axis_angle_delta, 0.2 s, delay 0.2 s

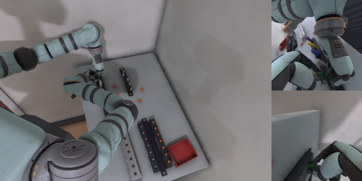R 520 -1 31, 51 -54 -67, 73 68 1, 0, tips 12 31 104, 14 48 104, 5 37 53. L 521 -5 82, 10 13 -99, 62 77 16, 3, tips 12 -29 104, 13 -50 106, 5 -37 53. Base. Camera 40 -359 865, 51 15 -85, 41 -91 9

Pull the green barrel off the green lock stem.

right position: 0.0 0.0 -0.1; rotation: -0.43 0.90 0.06 0.9; gripper: 0.3; thumb: 0.0 -0.3 0.0; index: -0.1 0.3 0.0; middle: 0.0 0.0 0.0
left position: 0.1 0.1 1.1; gripper: 0.0; thumb: 0.2 -1.1 -0.4; index: 0.2 1.3 -0.5; middle: 0.0 0.0 -0.1
base: 0.0 0.0 0.0
